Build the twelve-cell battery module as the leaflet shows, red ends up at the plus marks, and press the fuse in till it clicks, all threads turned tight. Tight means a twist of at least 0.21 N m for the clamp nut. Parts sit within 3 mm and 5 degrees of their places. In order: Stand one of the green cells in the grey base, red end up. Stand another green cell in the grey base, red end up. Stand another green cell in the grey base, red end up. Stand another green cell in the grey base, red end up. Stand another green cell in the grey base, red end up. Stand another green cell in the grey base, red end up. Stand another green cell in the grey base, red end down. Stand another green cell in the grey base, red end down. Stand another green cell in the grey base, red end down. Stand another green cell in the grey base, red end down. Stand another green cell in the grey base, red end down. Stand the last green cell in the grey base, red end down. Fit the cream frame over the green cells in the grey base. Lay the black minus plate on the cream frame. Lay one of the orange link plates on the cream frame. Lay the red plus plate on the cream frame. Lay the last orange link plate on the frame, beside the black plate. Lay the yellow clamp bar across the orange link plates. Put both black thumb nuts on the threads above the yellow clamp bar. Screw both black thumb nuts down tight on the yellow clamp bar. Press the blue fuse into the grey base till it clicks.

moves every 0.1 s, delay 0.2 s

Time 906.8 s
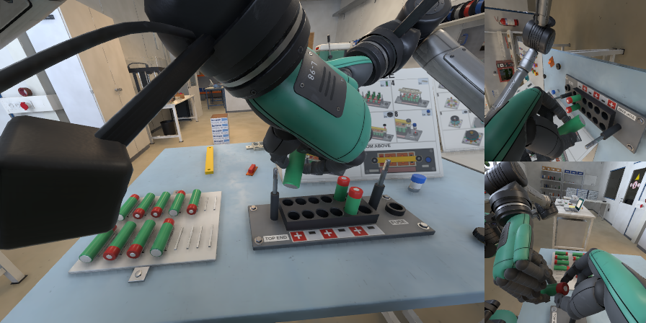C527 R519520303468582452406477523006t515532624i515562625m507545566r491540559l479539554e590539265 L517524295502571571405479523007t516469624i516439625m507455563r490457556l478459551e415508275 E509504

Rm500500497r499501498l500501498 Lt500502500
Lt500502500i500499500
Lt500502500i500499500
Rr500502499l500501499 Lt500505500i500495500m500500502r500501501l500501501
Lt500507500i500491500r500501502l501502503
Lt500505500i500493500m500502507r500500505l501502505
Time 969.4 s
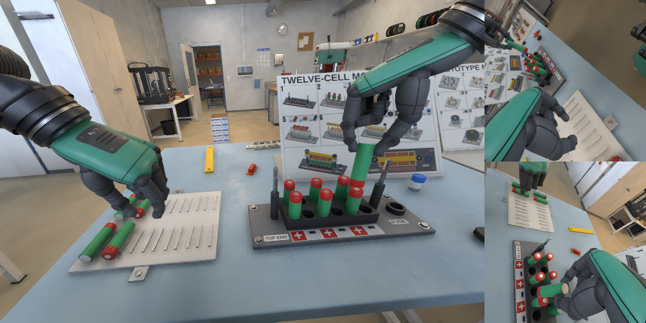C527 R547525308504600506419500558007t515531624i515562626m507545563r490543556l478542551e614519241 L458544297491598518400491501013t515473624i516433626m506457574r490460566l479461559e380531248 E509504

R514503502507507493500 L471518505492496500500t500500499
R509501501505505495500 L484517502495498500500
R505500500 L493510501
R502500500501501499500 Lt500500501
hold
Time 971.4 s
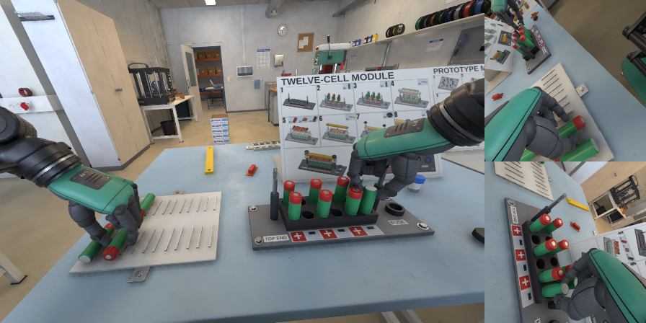C526 R555547311516597519427499568007t515531624i515562626m507545563r490543556l478542551e622528230 L443560299492600500401492494013t515473625i515433626m506457575r490460566l479461559e375536237 E509504

Rt501500500i499500500
Rt500499500i500501500 Lt500494499
Rt500499500i500502500 Lt500494498i500505498
Rt500498500i500502500 Lt501484495i502516495m500500497r500499498l500500498
Rt500498500i500502500 Lt503474490i505525489r500500497
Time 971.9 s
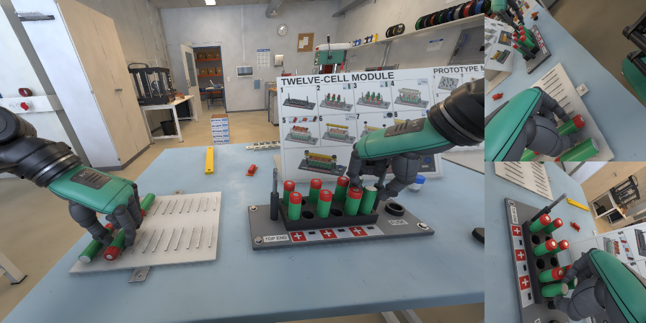C526 R555547311516597519427499568010t515529624i515563626m507545563r490543556l478542551e622528230 L443560299492600500401492494008t515469625i515437626m506457575r490460566l479461559e375536237 E509504

R500500499t500498500i500502500 Lt503471488i505528488m500500497l501500497
Lm500500497r500500497
Ri500501500m500499505r500498503l500498504 Lt506473489i494526487m500500497r500500497l501499497
Rm500498507r500497504l500499503 Lt512474490m500500497r500500497
Rm499499509r500498506l501498506 Lt513473489i502526488m500500497r500500497l500500498
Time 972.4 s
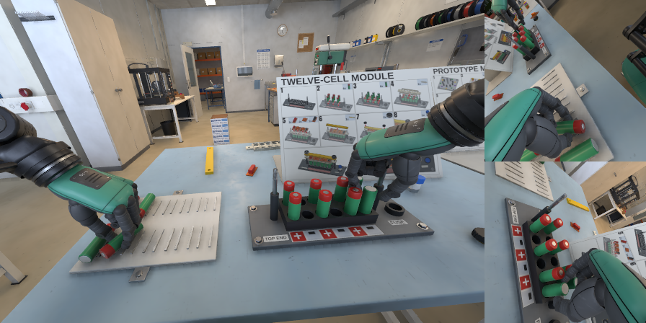C526 R555547311516597519427499568013t515527624i515566626m507545563r490543556l478542551e622528230 L443560299492600501401492494003t509466623i519439625m506457570r490460562l479461556e375536237 E509504

Rr500500504l501500503 Lt513472488i504525489m500500497r500499497l500500498
Rm500501504r500500503l500500503
Rr500500502l500500502 Lt505471488m500500497r499499498l500499498
Rm500501502r500500502
R500494500r500500502 L501495500
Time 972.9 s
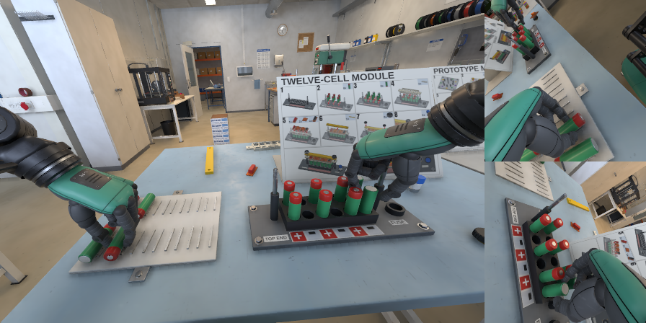C526 R555547311516597519427499568013t515527624i515567626m506543573r490541563l478540557e622528230 L443560299491600500401492494006t518468624i516439625m507456566r491459558l479460553e375536237 E509504

R500484500r500500502l501500501 L503485499501501500500t503471488m500499498r500499499l500499499
R497473500499498501500 L512476498504502500500
R493465500497496503500 L526473497508504501500
R489467500494494506500t500499500l500499501 L538475496511505501500t502471488m500499500r500498499e508491520
R486477501491492508500 L544479495513506501500e511489522
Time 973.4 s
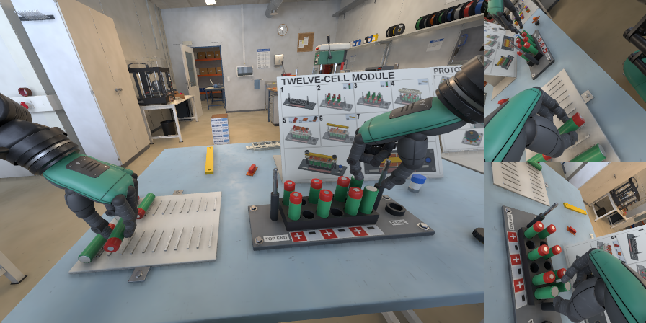C526 R554539311515597518425499566013t515527624i515567626m506544574r490540566l479540559e621526232 L446553299491600505400491496006t518468624i516439625m507455563r490458556l478459551e376535239 E509504

R483484501490490509500i500501499 L546481495514507501500e512491524
R482487501489490509500e487494519 L547482494514507501500e516490527
R482487501489490509500i500501500 L547482494514507500500e520487528
R482486501490490509500 L547482494514507500500e521486527
R483488501489490509500t500499500 L546483495514507500500e525484527
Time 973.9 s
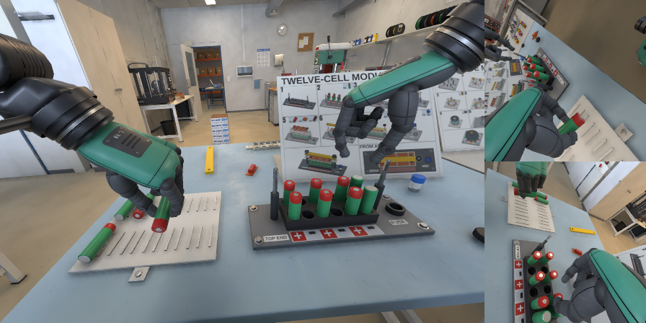C527 R544528311498600501416498554014t515526624i516567625m506544574r490540566l478539560e614522241 L471542297490595530401488506006t517468624i516439625m507455563r490457556l478458551e383530253 E509504

R483487501489490509500 L547482495514508500500
R482487501489490510500 L547483495514508501500
R481487501489490510500 L546482495514507500500
R481488501490490509500i499501500 L545483495514507500500t501471488i505526489
R481488501490490509500 L543484495513507500500e535480515
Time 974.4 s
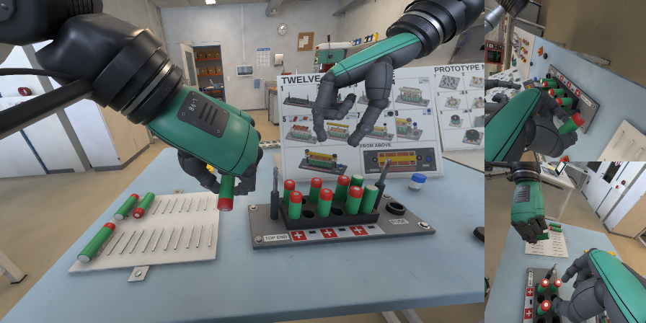C527 R534520310483596479408492538016t515525624i515568626m506544574r490540566l478539560e605520252 L496532296495584554403483516006t517468624i516439625m507455563r490457556l478458551e398520268 E509504

R482488501489490509500t500499500 L537486496511506500500e529480509
R483489501490490509500 L528489497509504500500e522486506
R484494498492492507500 L517493498506503500500
R487501494494495504500
R492504492497498502500
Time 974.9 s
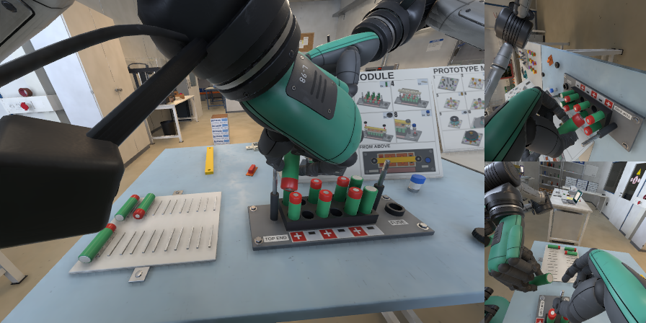C526 R524514310474586457404482522017t515525624i515569626m506544574r490540566l478539560e592520262 L516525295500571570405479522006t516468624i515438625m507455563r490457556l478458551e414510276 E509504

hold
R499500498
hold
L500500500
hold
hold
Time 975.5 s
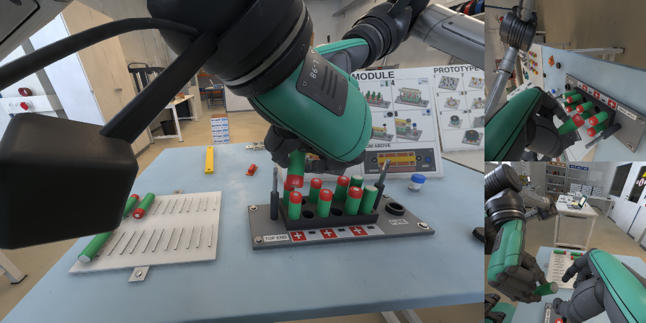C527 R521515307473584453404480520017t515525624i515569626m506544574r490540566l478539560e590522263 L517524295501570571405479522006t516468624i515438625m507455563r490457556l478458551e416510276 E509504

R499500498501499499500
R497500497502498497500
R496501496503497496500
R496501495503497496500
R496503494502498497500 Lt501472489i505527488
R496505493501499498500e505499496
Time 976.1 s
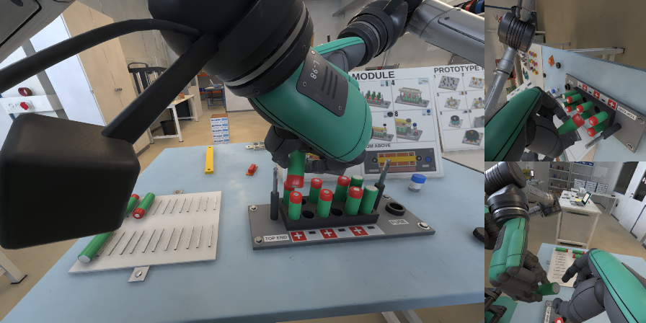C527 R520516306478586454403484516017t515525624i515569626m506544574r490540566l478539560e590521264 L517524295501570571405479522006t516468624i515438625m507455563r490457556l478458551e416510276 E509504

R497507492
R498506492
R499504496
Lt505472489
hold
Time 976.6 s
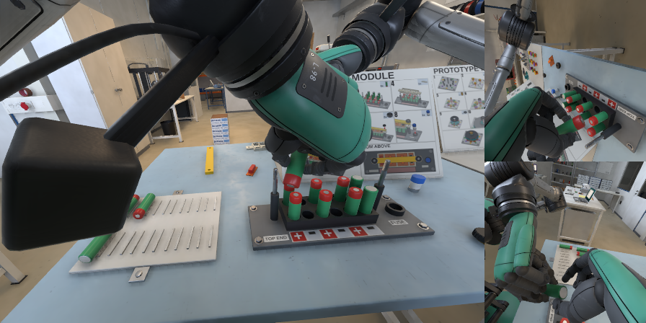C526 R518519303481587455402486515017t515524624i515569626m506544574r490540566l478539560e592522263 L517525295501570571405479522006t513468624i517439625m507455563r490457556l478458551e416510276 E509504

Ri500494500
hold
Ri500494500
Ri501494500
Ri501494500 Lt506472489
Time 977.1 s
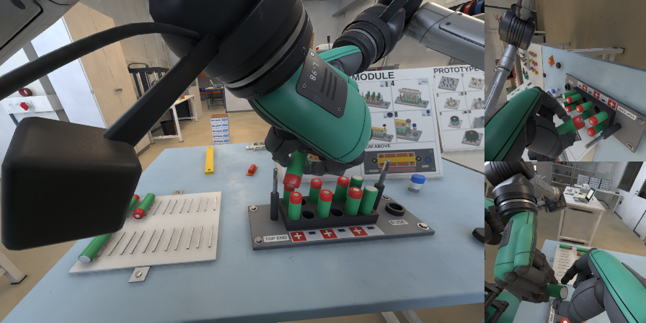C526 R518519303481587455402486515015t515524624i515564626m506544574r490540566l478539560e592522262 L517525295501570571405479522006t514468624i517438625m507455563r490457556l478458551e416510276 E509504

Ri501494500
Ri500494500
Rt501506499i501493498m500499499l501500499
R500500499t501513497i502488495m500500497r500500497l501501498
Rt502519495i503484492l501500497
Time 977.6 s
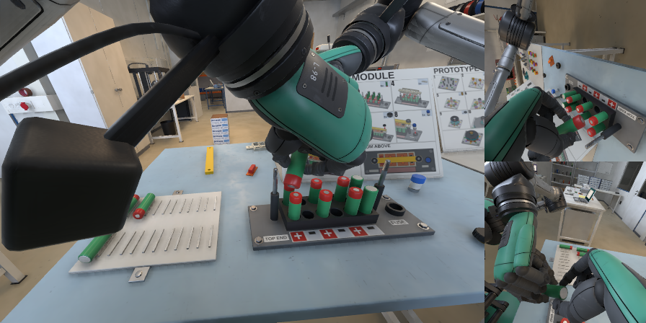C526 R518519303481587455402486515012t515524624i516558627m506544574r490540566l478539560e592522262 L517525295501570571405479522006t514467624i517438625m507455563r490457556l478458551e416510276 E509504

Ri503484493m500500497r500500497l501500497
Ri503483493m500500497r500500497l501500497
Rm500500497r500500497 Lt507472488
Rt501517496m500500497r500500497l500500498
Rm500500497r500501497l500500498
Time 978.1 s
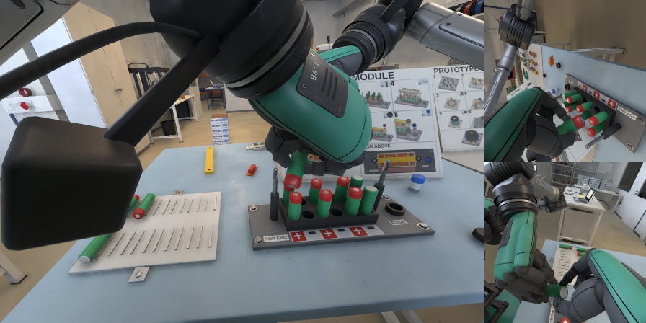C526 R518519303481587455402486515009t515526624i516557625m506544570r490540562l479539556e592522262 L517525295501570571405479522006t514467624i517438625m507455563r490457556l478458551e416510276 E509504

Lt503485495i501514495
Ri503482493m500500497r500501497l500501498 Lt499500500i500501500
Lt500501500i500499500
Rm500500497r500501498 Lt500502500i500499500
Lt500502500i500499500
Rm500501498r500501499l500501499 Lt500502500i500498500
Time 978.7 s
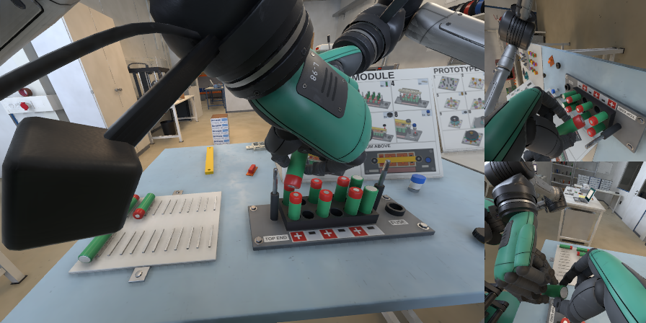C526 R518519303481587455402486515009t515527624i516557625m506544565r490541557l479540552e592522262 L517525295501570571405478522009t514469625i516436626m507455563r490457556l478458551e416510276 E509504

Lt501508500i500492500m500501504r500502504l500500502
Li499492499m500502507l500501503
Li499496500m500502507r500502507l501502506
Lt500502500i499500500m500500506r500500504
R501499501501502499500 L497496496m500500505r500500504l500500503
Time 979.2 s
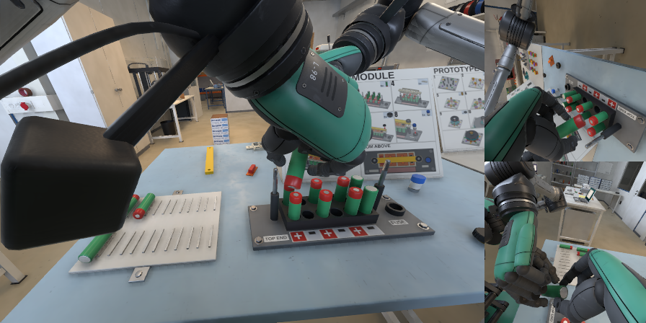C526 R518519303481587455402486515010t514526624i516557625m507545563r490542556l478541551e592522262 L517524295501570571405479522018t515476624i516429626m507456567r490458559l478459553e416510276 E509504

R504500502503505497500 L492490490498499500500l500500502
R507501503505509495500 L481492493494497499500t500499500i500501500r500500502l500500502
R509502505507512493500 L467503506490495499500
R510503506508514492500 L457514518487493499500t500498500i500502500r500501501
R510503507508514491500 L454517522486493499500t500499500r500501501l500501501e465522485
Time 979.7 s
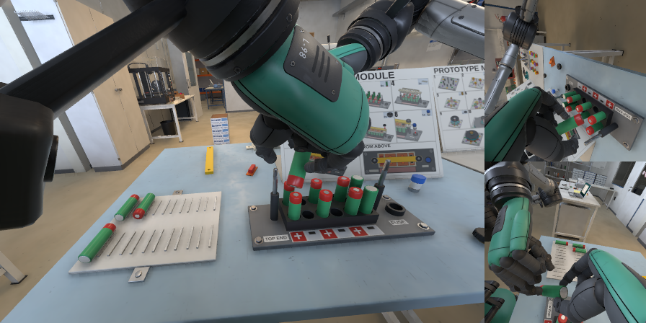C526 R520520304481590460403489521010t514526624i516557625m507545563r490542556l478541551e594521261 L513522292500573568404480521020t515478624i515429626m507457574r490459564l478460558e413510275 E509504

R510503507508515491500 L454517522486493500500t500499500
R511502506508515491500 L454517521487493500500t500499500
R511503506508515491500 L454518521487493500500i500501500
R510503507508514491500e509491487 L454518522486493500500t500499500
R510504507508514491500e509490486 L454518523486493499500t500497499i500504499
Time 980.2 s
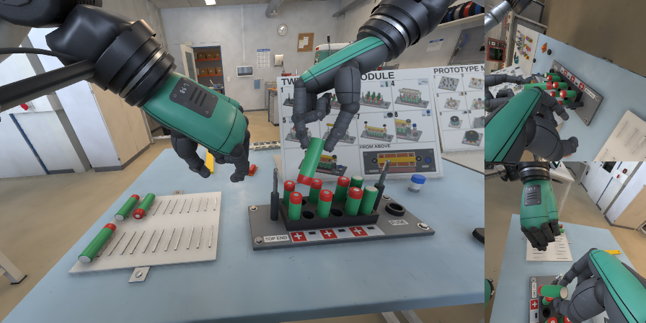C526 R526522308489597479411500546010t514526624i516557625m507545563r490542556l478541551e601518254 L488531302494588548402486513017t515476624i515431626m507457574r490460566l478461560e396522267 E509504

R510503506508515491500 L454518522487493499500t500499500i500501500
R510503506509515492500 L454518522487493500500t500498500i500503500
R510503507509514492500 L454518522487493500500t500494499i500506499m500500499r500500499l501499499
R510504507508514491500 L455518522487493500500t500499500i500502500m499500500r500500501l501500500e494505493
R510503507508515491500 L456518521487493500500i500499500e497503496
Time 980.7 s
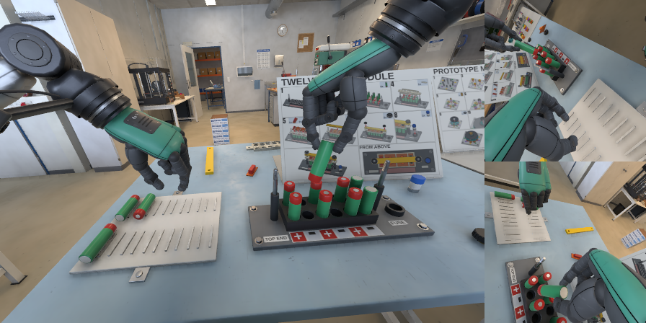C526 R532524313501600496428504569010t514526624i516557625m507545563r490542556l478541551e606513248 L463542313492597523400491503014t515474624i515433626m507457574r490460566l478461560e387530258 E509504

R510503507508515491500 L464517517490495500500r500500501
R510503507508514491500 L477517511493497500500
R508504506507512492500 L488514505i499499500
R506502504505509495500 L496507502
R504500502503506497500 L500501500
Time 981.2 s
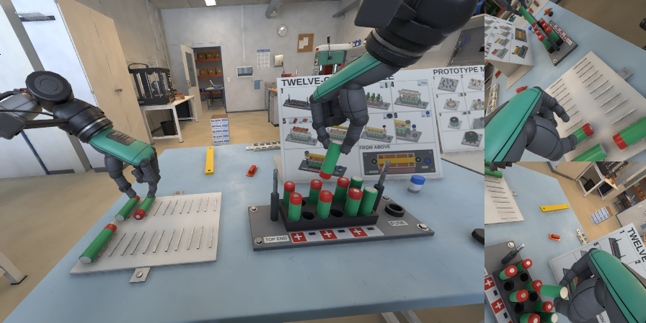C526 R539527318518598508450502586010t514526624i516557625m507545563r490542556l478541551e606510245 L443552322492600502400492495012t515473624i516434625m506457574r490460566l479461560e385533257 E509504

hold
R500500500t503517495i503483493r499501499l500501500
hold
hold
R499501501498500498500
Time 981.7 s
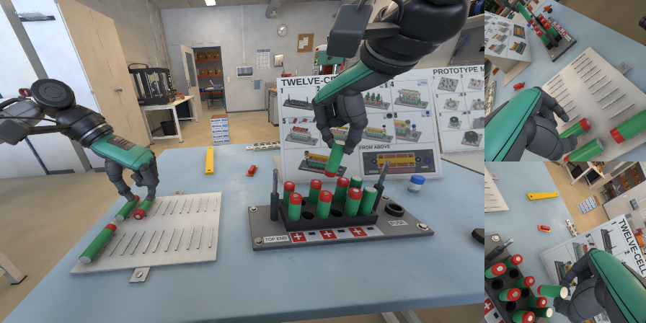C526 R541528319524596511458500591010t514526624i516557625m507545563r490542556l478541551e605508245 L442554323491600501400492495012t515473624i515434625m506457574r490460566l479461560e385534256 E509504

R499502502496500497500
R498503502494500497500
R498503502494500497500
R498504503494500497500
R499507503495500498500
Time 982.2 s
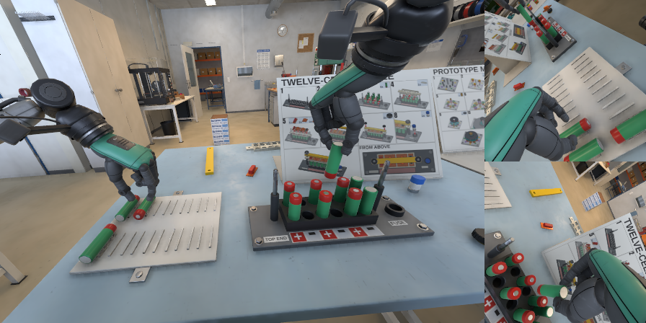C526 R540529320527596506459506591010t515527624i516557625m507545563r489543556l478542551e603508248 L442554323491600501400491495012t515473624i515434625m506457574r490460566l479461560e385534256 E509504

R500517501497500499500e500502501
R500526500
R500525500
R500520500
R500515499
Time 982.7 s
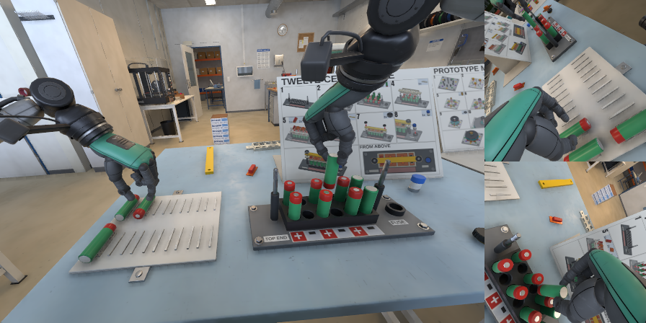C527 R540536321531595499459515590010t515527624i516557625m507545563r489543556l478542551e601508250 L442554323491600501400492495012t515473624i515434625m506457574r490460566l479461560e385534256 E509504

R500511499
hold
R500502500
Rt501517495
R500499499
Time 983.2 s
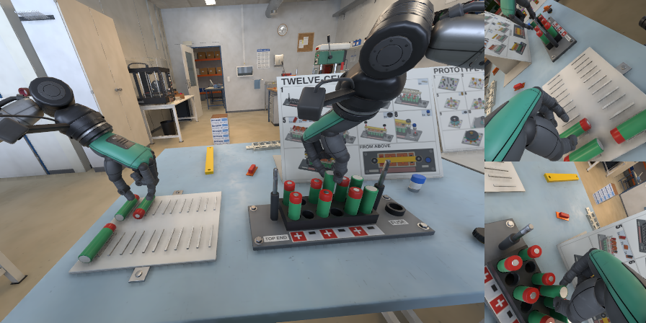C526 R540544321531595499459514590010t515527624i516557625m507545563r489543556l478542551e603511250 L442554323491600501400492495012t515473624i515434625m506457574r490460566l479461560e385534256 E509504

hold
hold
hold
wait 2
R500502499 L500505500499499500500
R500506499 L499510500
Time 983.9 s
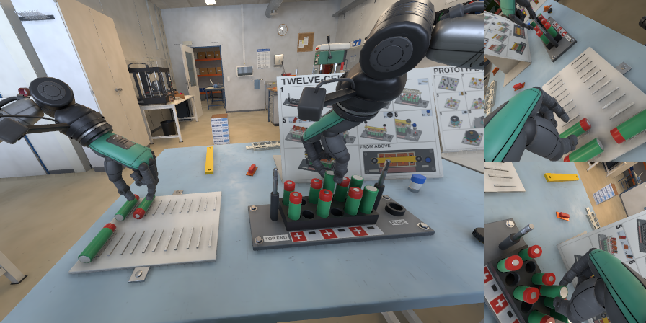C526 R540544321531595499459514590010t515527624i516557625m507545563r489543556l478542551e603511250 L442554323491600501400492495012t515473624i515434625m506457574r490460566l479461560e385534256 E509504

R500508500 L499511500
R500507500 L500509500
L500509499
R500501499 L500508499
L500505500
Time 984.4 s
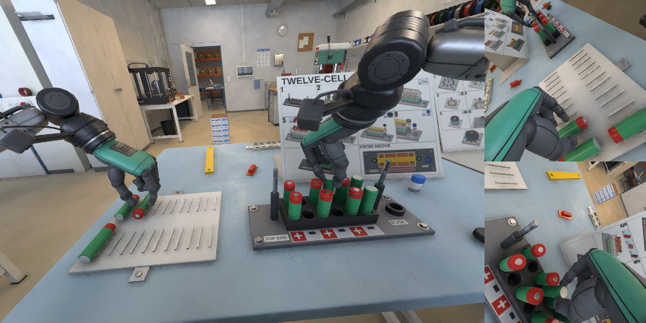C527 R540547320531595499459514590010t515527624i516557625m507545563r489543556l478542551e604513250 L442558323491600500401491494012t515473624i515434625m506457574r490460566l479461560e384535255 E509504

hold
hold
Rt501513497i502487495 Lt500497500i500502500
Rt500504499i501496499 Lt500495500i500505500
Rt500499500i500501500
Rt500499500i500501500 Lt500501500i501505500
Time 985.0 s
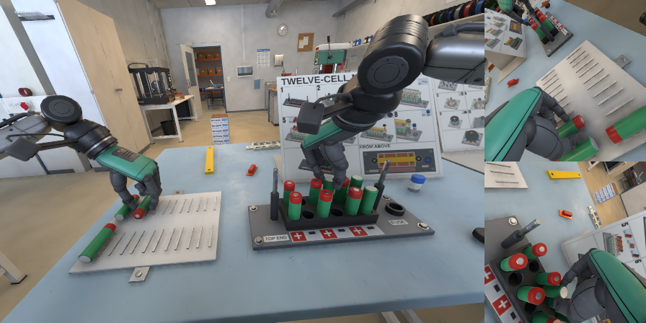C526 R540547320531595499459514590010t515527624i516557626m507545563r489543556l478542551e604513250 L442560323492600500401492494012t515472624i515434625m506457574r490460566l479461560e384536255 E509504

Rt500498500i500501500 Lt500495499i501505499
Rt500498500i499502500 Lt501484495i502515495m500500498r500500498l500499498
Rt500497500i499503500 Lt503473490i504523490m501500497r500500497l500500497
Lt503471488i505526488l501500497
Rt500499500i499503499m500500502r500499502l500499501 Lt503472489m500500497r500500497l501500497
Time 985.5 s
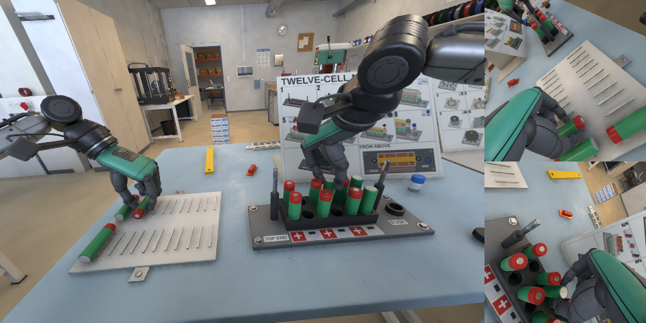C526 R540547320531595499459514590014t515524624i516560626m507545563r489543556l478542551e604513250 L442560323492600500401492494008t515470624i516439625m506457573r490460566l479461559e384536255 E509504

Rt501502500i500505499m500498504r500498504l501498503 Lm500500497r500500497
Rt501503500m500499508l501498506 Lm500500497r500500497l500500498
Rt501504500i500503500m500499504r500499506l501499503 Lt503472489m500500497r500500497l500500498
Rt500503500m500500502l500500502
Rm500500502r500500504l500500502 Lm500500497r500499497l500499498
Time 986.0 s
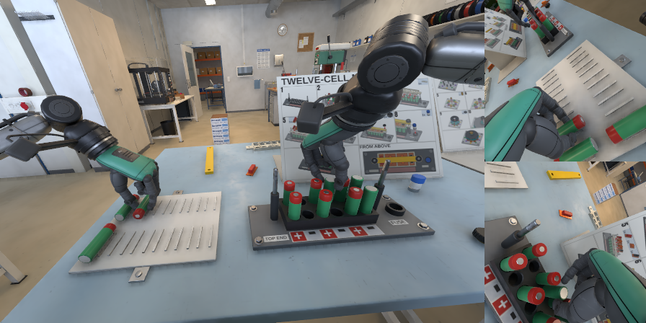C526 R540547320531595499459514590016t515524624i515566625m507544567r490541559l478540554e604513250 L442560323491600500401491494006t515469624i516440625m507457569r490460561l479461555e384536255 E509504

hold
Rr500500502 Lm500500497l500499498
Rm500500502l501500501 Lm500499498r499499499
R500500500
Rm500500502
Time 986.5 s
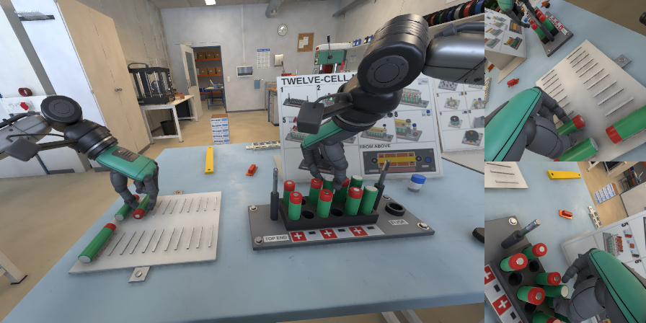C526 R540547320531595499459514590014t515526624i515567625m507544571r490541565l478540558e604513250 L442560323491600500401492494006t515469624i515440625m507456564r491459557l479460552e384536255 E509504

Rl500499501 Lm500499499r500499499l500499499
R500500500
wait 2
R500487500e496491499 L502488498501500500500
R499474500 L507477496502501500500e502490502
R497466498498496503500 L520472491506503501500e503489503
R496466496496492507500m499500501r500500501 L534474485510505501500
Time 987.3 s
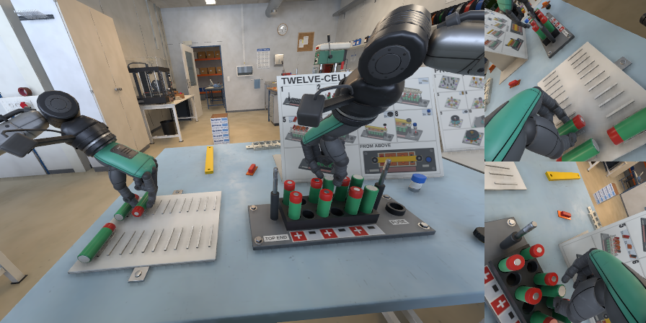C527 R540544321531595499459514590014t515526624i515567625m507543573r490541565l478539559e603511249 L442557322492600501401492494007t515469624i515440625m507455563r490458556l478459551e384535255 E509504

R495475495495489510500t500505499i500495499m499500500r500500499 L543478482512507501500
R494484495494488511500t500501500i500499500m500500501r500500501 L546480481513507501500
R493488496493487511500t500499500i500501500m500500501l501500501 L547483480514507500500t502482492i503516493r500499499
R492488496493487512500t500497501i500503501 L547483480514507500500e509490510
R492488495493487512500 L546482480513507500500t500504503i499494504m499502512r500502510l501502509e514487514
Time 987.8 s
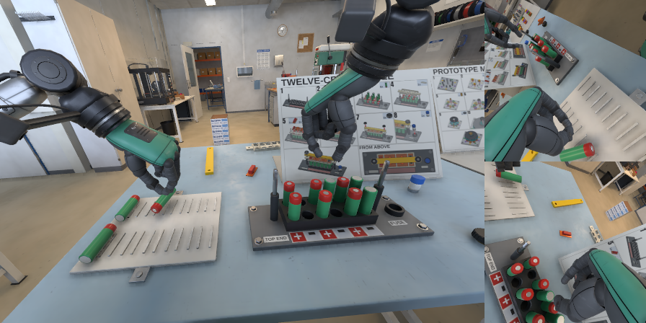C526 R536531319516598494442514580010t515529624i515565625m506543574r490540566l478539559e602510250 L462545315490597522401489503000t516459621i517450622m507455562r490458556l478459551e386531258 E509504

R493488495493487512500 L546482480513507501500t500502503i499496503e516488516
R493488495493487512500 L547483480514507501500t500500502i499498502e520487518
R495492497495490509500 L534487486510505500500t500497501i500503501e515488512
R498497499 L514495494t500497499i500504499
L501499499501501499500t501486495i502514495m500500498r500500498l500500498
